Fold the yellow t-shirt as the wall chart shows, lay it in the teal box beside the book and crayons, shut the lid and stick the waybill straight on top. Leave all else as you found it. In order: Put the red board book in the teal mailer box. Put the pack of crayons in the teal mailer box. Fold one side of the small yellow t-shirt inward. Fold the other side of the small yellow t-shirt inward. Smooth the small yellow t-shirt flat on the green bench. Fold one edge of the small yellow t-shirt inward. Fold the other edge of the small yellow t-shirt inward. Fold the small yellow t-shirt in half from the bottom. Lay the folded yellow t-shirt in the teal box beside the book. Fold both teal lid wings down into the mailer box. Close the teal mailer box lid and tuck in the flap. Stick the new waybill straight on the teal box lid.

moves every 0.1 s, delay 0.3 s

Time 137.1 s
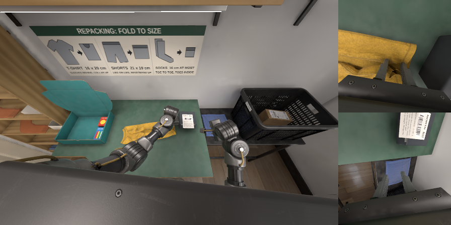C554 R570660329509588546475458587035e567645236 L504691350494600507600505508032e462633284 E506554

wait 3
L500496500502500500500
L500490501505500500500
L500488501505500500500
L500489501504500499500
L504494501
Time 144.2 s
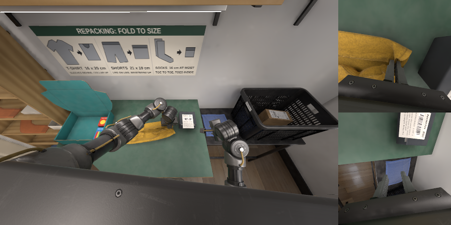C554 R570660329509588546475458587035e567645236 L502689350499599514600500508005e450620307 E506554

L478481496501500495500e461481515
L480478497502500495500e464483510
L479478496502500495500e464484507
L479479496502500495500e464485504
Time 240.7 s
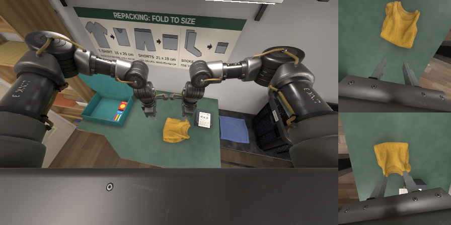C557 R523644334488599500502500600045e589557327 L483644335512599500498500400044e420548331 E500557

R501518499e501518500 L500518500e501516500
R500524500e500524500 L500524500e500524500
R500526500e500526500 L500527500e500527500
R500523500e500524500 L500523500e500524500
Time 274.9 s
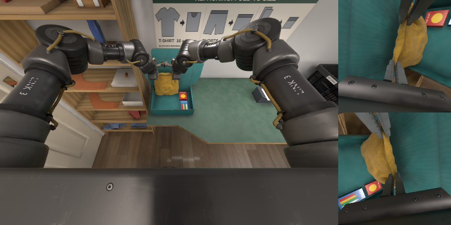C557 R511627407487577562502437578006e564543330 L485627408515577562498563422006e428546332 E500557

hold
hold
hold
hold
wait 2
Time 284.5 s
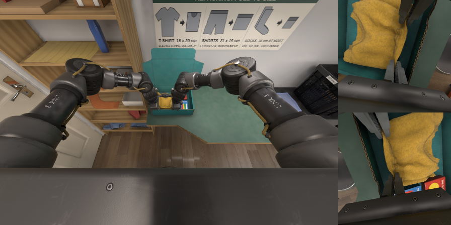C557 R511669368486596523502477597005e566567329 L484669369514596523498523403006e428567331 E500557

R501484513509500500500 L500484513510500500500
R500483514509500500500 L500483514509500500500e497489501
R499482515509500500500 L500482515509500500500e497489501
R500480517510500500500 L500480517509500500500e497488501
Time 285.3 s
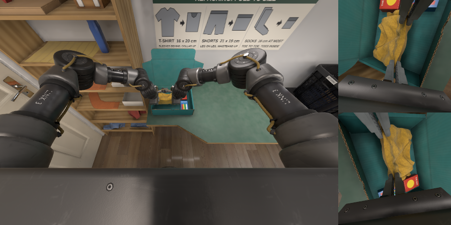C557 R511657378487589544502456590005e569561330 L484657379515589544498544410006e425562331 E500557

R500473525509500500500 L500474524509500500500
R500474524508500500500 L500474524507500500500
R500476523506500500500e497486501 L500476523506500500500
R500478522505500500500 L500478522505500500500
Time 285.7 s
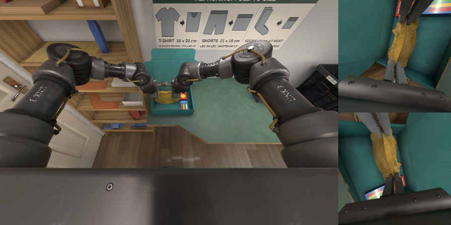C557 R511646388487582556502444583005e569555330 L485646389515582555498556417006e424555332 E500557

R500479520504500500500 L500479520504500500500
R500480519503500500500 L500481519503500500490
R500481519503500500500 L500481519503500500500
R499482518 L500482518
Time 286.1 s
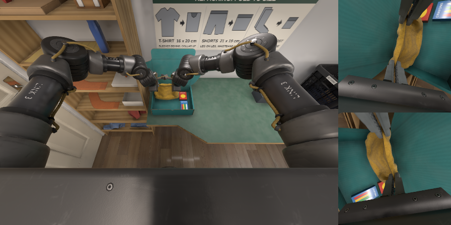C557 R511638397487578561502439579005e568550330 L485638397515578560498561421006e425552332 E500557

R499483517502500500500 L499483518502500500500
R499484517502500500500 L499484517
R500486516 L500485515
R500490510 L501490510501500500500e506494501
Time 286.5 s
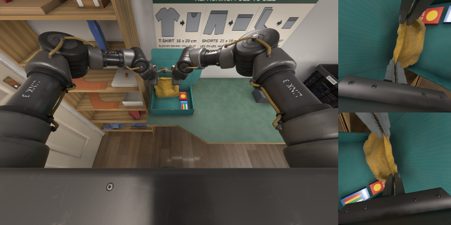C557 R511631404487577563501437577005e566547330 L485631404515577562498563423005e426549332 E500557

R501495504 Le504495500
L500499501
hold
hold
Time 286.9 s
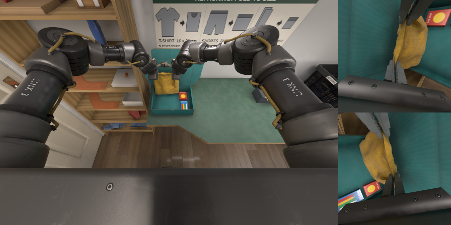C557 R511627408487576564501436577005e565546330 L485627409515576563498564423005e428547332 E500557

hold
hold
hold
hold
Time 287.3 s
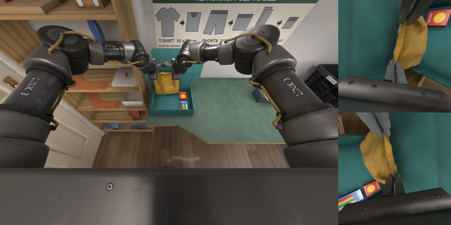C557 R511627408487576564501436577005e565546330 L485627409515576563498564423005e429546333 E500557

hold
hold
hold
R499503500 L500503499
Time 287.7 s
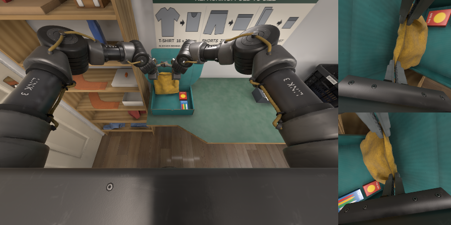C557 R511627408487576564501436577005e565546330 L485627409515576563498564423005e428546333 E500557

R499507500 L500506499
R499509499 L500509499
R499510499 L500510499
R499510498 L500510498
R499510497e498505500 L500509498
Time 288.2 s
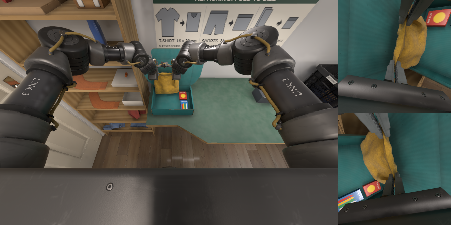C557 R511628408487576564501436577005e565547330 L485628409515576563498564423005e428547333 E500557

R499509496e498503500 L500509496
R499509493 L500510494
R500510490499500500500 L500510490499500500500
R500511487 L500510487
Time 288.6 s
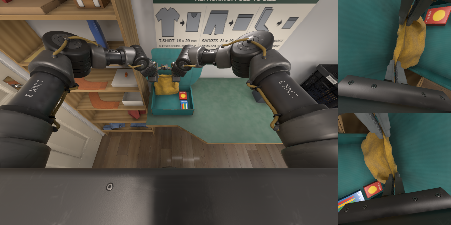C557 R511632407487576564501436577005e564550330 L485632408515576563498564423005e428550333 E500557

R500511484498500500500 L501510484498500500500
R500511482498500500500 L501511482498500500500
R500511481497500500500 L501512480497500500500
R500511480497500500500 L501512480497500500500
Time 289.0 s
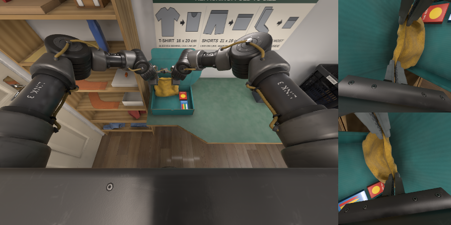C557 R511635404487576563501436577005e565551330 L485635405515577563498563423005e427551332 E500557

R500511481497500500500 L501512480497500500500e496502500
R500512480497500500500 L500512480497500500500e496501500
R500513480496500500500 L500513481497500500500
R500515480495500500500 L500514481495500500500
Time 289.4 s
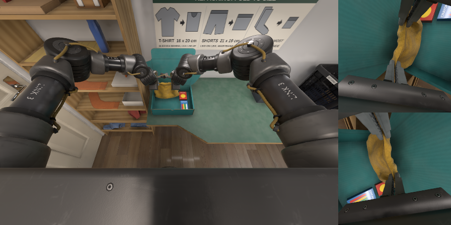C557 R510640397487579561501439579005e567552330 L485640398515579560498561421005e426553332 E500557

R500515481494500500500e501504500 L500515480494500500500
R500516480493500500500e501504500 L500516479493500500500
R500516479493500500500e501504500 L501517479492500500500
R500516478492500500500 L501516479492500500500
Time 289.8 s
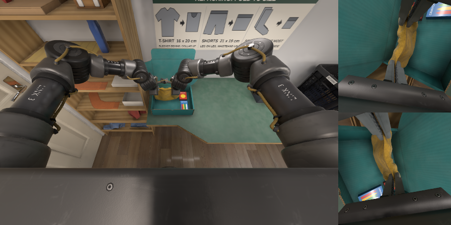C557 R510645390487581557502443582005e568554330 L485645390515581556498557418005e425555332 E500557

R501515480492500500500 L501514480492500500500
R501514482491500500500 L500514481492500500500
R500514484491500500500 L500514483491500500500
R500512485492500500500 L500513485491500500500
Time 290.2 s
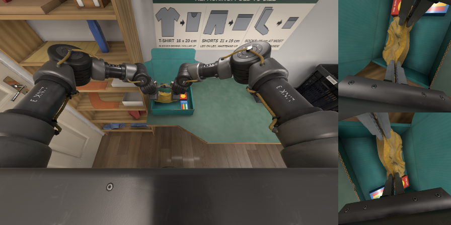C557 R510652381487587548502452588005e568557330 L485652382515587547498548412005e424558332 E500557

R500512485492500500500 L500511486492500500500
R500511486492500500500 L500511486492500500500
R500511487492500500500 L500511486492500500500
R500510487492500500500 L500510487492500500500
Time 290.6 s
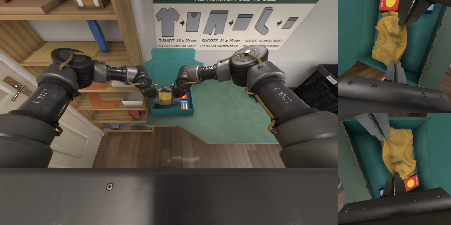C557 R510656376487591539502461592005e568559330 L485657376515591538498539408005e425560332 E500557

R500510488492500500500 L500509488492500500500e504503500
R500509489492500500500 L500509489492500500500e504501500
R499508490492500500500 L500508490492500500500
R500507491492500500500 L500507491492500500500
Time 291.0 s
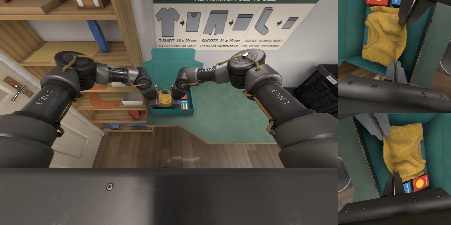C557 R510661370487595528502472596005e567562330 L484661370514595528498528404005e426563331 E500557

R500504494 L500505494494500500500
R500502497497500500500
R500500499
hold
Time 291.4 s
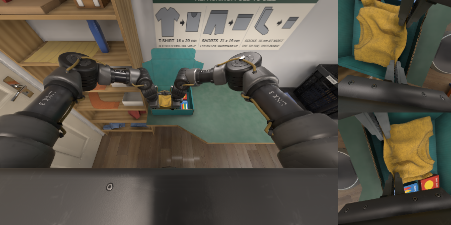C557 R510664366486597519502481598005e566564329 L484664367514597519498519402005e427563331 E500557

hold
hold
hold
hold
hold
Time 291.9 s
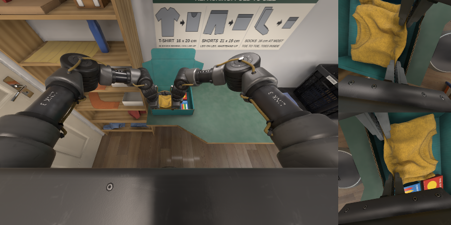C557 R510665366486598517502483599005e566564329 L484665366514598517498517401005e428564331 E500557

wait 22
R500501500500500500510 L500500500500500500510
R500502500 L500501500500500500509
hold
R500501500500500500497
L500501500
L500500500500500500503
R500499500500500500505
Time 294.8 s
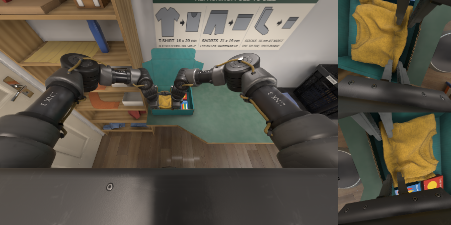C557 R510665366486598517502483599015e566564329 L484665366514598517498517402015e428564331 E500557

R500498500500500500507 L500498500500500500505
R500497501 L500498501
R500496501 L500496502
R501492502501500500500 L500492502501500500500
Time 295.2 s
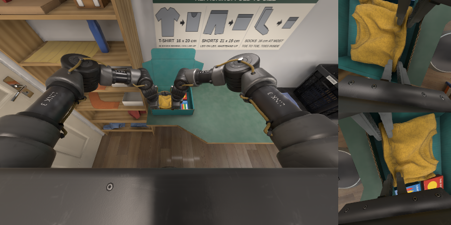C557 R510665366486598517502483599012e566565329 L484665366514598517498517401017e428564331 E500557

R501488503e503488501 L500487502
R502483504502500500500 L500483503502500500500
R501480504503500500500 L500480504503500500500
R501482504503500500500 L499482505503500500500
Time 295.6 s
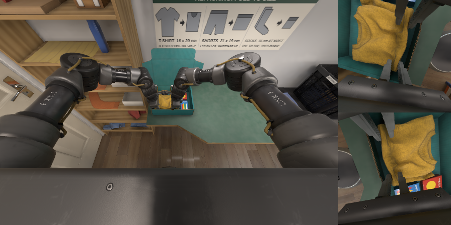C557 R510663366486597518502482598019e566562329 L484663367514597517498518402019e427562332 E500557

R501485505503500500497 L500486505503500500496
R502493507503500500500 L500492508504500500500
R502497510504500500493 L500497509504500500493
R502500512505500500500 L500500512504500500500
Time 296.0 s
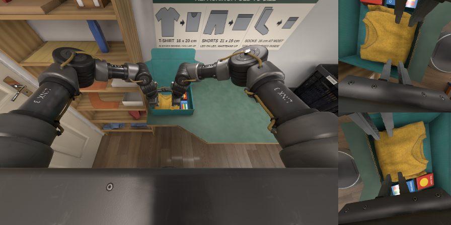C557 R511657368486597521502479598019e568558330 L484657368514597520498521402019e426559332 E500557

R501500514505500501497 L500501514505500499497
R501501517505500501500 L501501517505500499500
R501502520506500501500 L501502520506500499500
R501503522506499501500 L502502523506501499500e505502500
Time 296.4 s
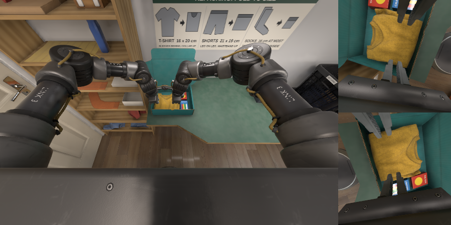C557 R511655371486596526502474597012e569557330 L484655372514596525498525403012e426558332 E500557

R501504524507499502493 L501504524507501499492e505503500
R501504526507499502500 L501504526507501499500
R501505525507500501500 L501505525507500499500
R500503518505500501500 L501503518505500499500
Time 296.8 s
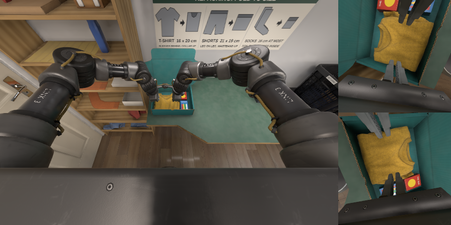C557 R512656380485593533501467594000e568560330 L485656380516593533498533406001e427560332 E500557

hold
hold
hold
hold
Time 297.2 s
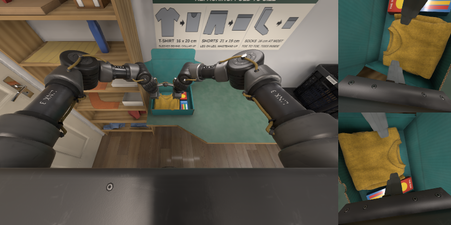C557 R512658388483590540502460591000e567562329 L485658388518590539498540408000e429562332 E500557

hold
R502508504498501499500 L498508503498499501500
R503515507496501497500 L497515507496499502500
R504520508495501497500 L496520508495499503500
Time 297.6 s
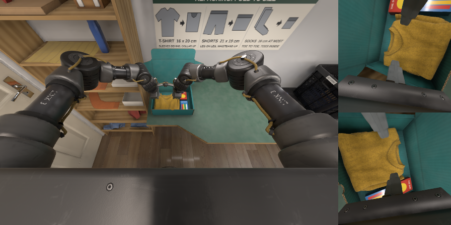C557 R512658388483590540502459591000e567562330 L486658389518590540498541409000e429562332 E500557

R503518508495501497500 L497518508495499503500
R504517506496501498500 L497517506496499502500
R502514504497501498500 L498514505497499502500
R502512502498500498500 L498513502
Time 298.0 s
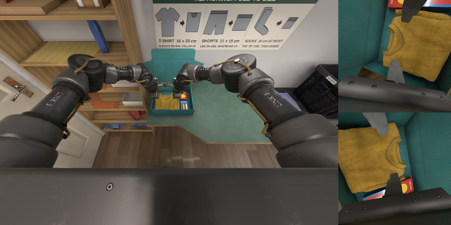C557 R513662390486592537502463593000e563566329 L485662391516592536498537407000e433566332 E500557

R500510502498500499500 L499510501498500501500
R500510501498500499500 L499511500498500501500
R500510501 L500509501498500501500
R501509501499501499500 L500509501
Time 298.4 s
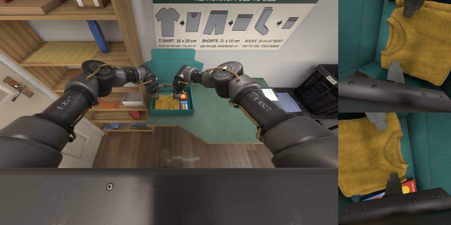C557 R514668392488594532502468595000e556571327 L484668393513594532498533405000e440570331 E500557

R501508500499501499500 L500508501499500501500
R500506500 L500507500
R499505500 L500505500
hold
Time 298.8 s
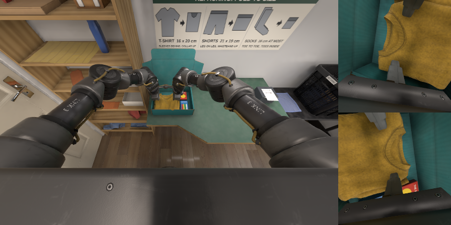C557 R514672392489595530502470595000e551575326 L484672393512595530498530405000e444574329 E500557

hold
hold
hold
R500502500 L500501500
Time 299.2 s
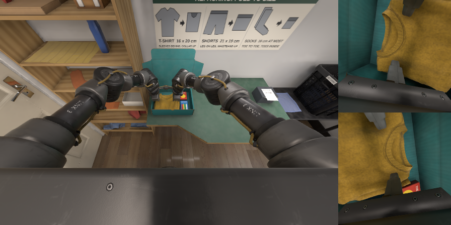C557 R514674392490595530502470595000e548577324 L484674393511595529498530405000e446576329 E500557

R500503500 L500503500
R500504500 L500504500
R500502501 L500503501
hold
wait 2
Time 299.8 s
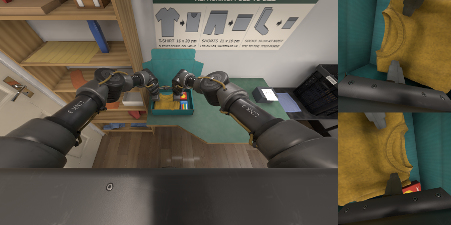C557 R514675393490595530502470595000e548578324 L484675393511595529498530405000e446576329 E500557

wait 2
Re498507498
hold
Re496513496
R500500501
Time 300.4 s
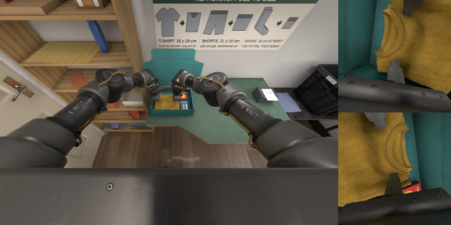C557 R514675393490595530502470595000e547579324 L484675393511595529498530405000e447577329 E500557

R501501499499500500500e496509496
Re497506497
hold
Re503505499
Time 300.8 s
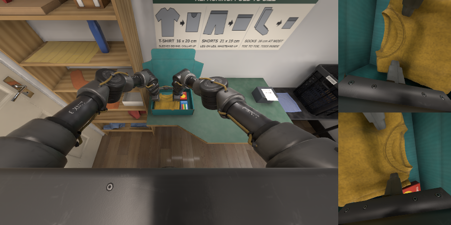C557 R514675393490595530502470596000e546582322 L484675393511595529498530405000e447577329 E500557

Re507507499
Re510509499
Re511509498
R500500501e513511497
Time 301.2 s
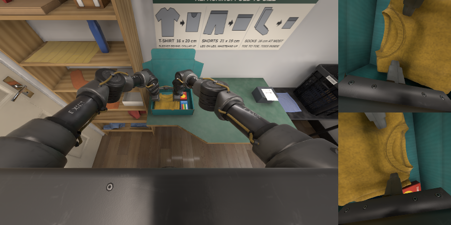C557 R514675393490595529502471596000e545584322 L484675393511595529498530405000e447577329 E500557

Re512513496
Re511515495
Re510517494
Re510519492
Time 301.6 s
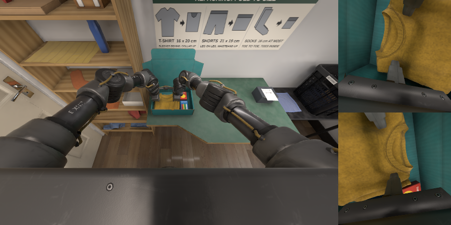C557 R514675393490595529502471596000e550589320 L484675393511595529498530405000e447577329 E500557

Re508520490
Re505520489
Re502520488
Re500521486
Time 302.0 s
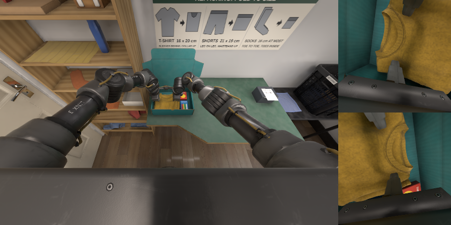C557 R514675393490595529502471596000e553594319 L484675393511595529498530405000e447576329 E500557

Re498520486
R500500501e495518486
Re494516486
hold
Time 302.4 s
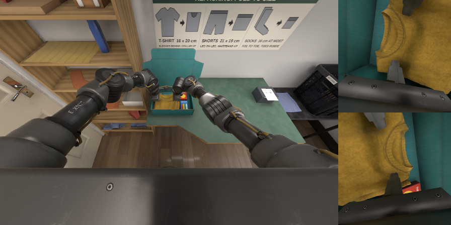C557 R514675393490595529502471596000e554601314 L484675393511595529498530405000e447576329 E500557

R500501501 L500501501
R500501503 L500501502
R500501503 L501501503
R499500503 L501501503
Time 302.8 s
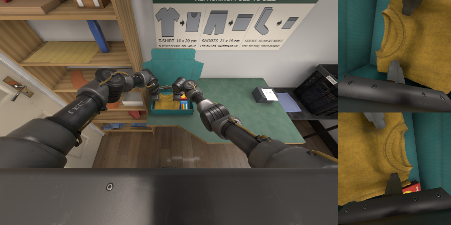C557 R514675393490595529502471596000e552607310 L484675393511595529498530405000e447577329 E500557

R500500504 L501501504
R500500504 L501501504
R500500504 L501501505
R499500504501500500500 L501501505
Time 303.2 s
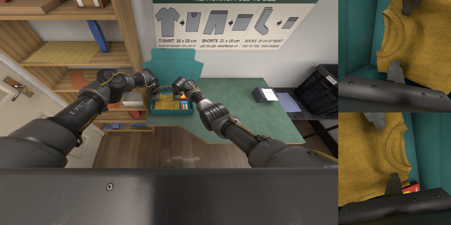C557 R514675394490595529502471596000e551606311 L484675394511595529498530404000e448577328 E500557

R499500505 L501500505
R499501505 L501501505
R499500505 L501501505
R499500505 L502501505
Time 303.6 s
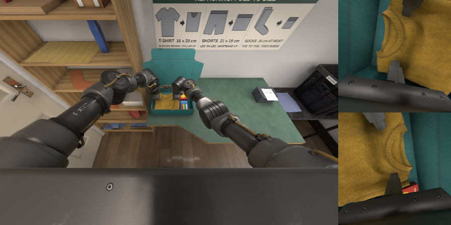C557 R514675395490595530502470595000e550604312 L484675396511595529498530404000e452578327 E500557

R499500506501500500500 L502501505501500500500
R499500506 L502501506
R500500506 L502501507
L502500505501500500500e511506495
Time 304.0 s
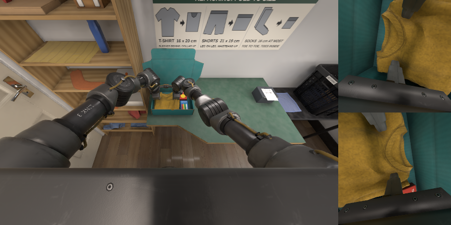C557 R514675397490595530502470595000e549600314 L485675398511595529498530404000e456580326 E500557

R500501502 Le502501499
hold
hold
hold
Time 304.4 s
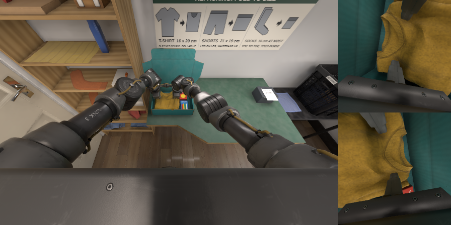C557 R514675399490595531502469595000e547597316 L485675400511595530498530405000e461583324 E500557

hold
hold
hold
R499501501
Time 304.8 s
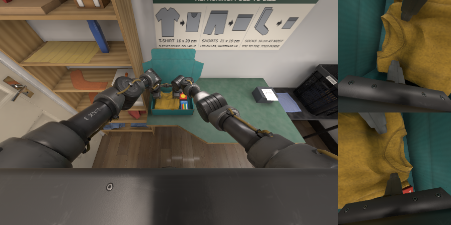C557 R514675399490595531502469595000e547596316 L485675400511595531498531405000e461582324 E500557

hold
hold
hold
hold
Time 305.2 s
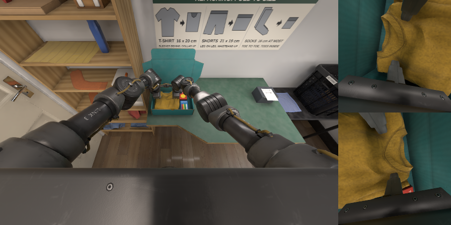C557 R514675399490595531502469595000e546595316 L485675400511595531498531405000e460582324 E500557

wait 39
R500494499501500501500 L498498499
R501489497502500501500 L499492498501500499500
R502485495503499501500 L499486498503500499500
R502484494 L501482497503500499500
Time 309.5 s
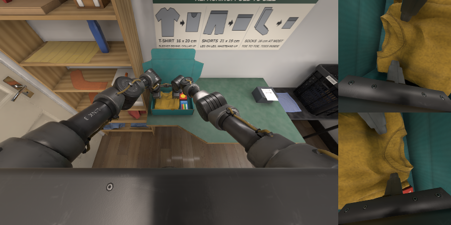C557 R514675399490595531502469595000e546595316 L485675400511595531498531405000e460582324 E500557

R502484494502500501500 L500482495503500499500
R503484494501500501510 L500482495503500499510
R504483494500500500500 L499482495503501499507
R506482494499500500520 L498481495503501499509
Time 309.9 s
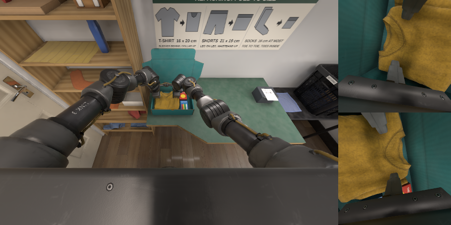C557 R514670398489594533501467594000e552604312 L485671399512594533498534406000e449576328 E500557

R508480493498500499500e501509493 L496480494503500499500
R511479491498500499510e500509493 L494479493503500499500
R512478490497500498500 L493478493504500499504e472488501
R515478491497501498510 L492478492504500500508
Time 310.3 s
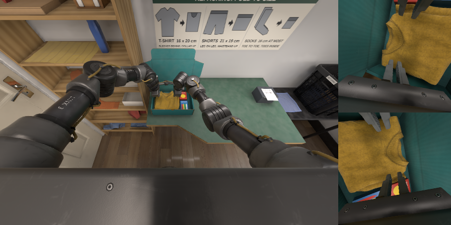C557 R515664396488593534502466594020e555608309 L485664397513592537498537407010e440570331 E500557

R515482491497501498500 L492479492504500500500
R515484491497501498510 L492479492503501500504
R515488492496501498500 L491480491503501499500
R515491493496501498508 L491479490503500499500
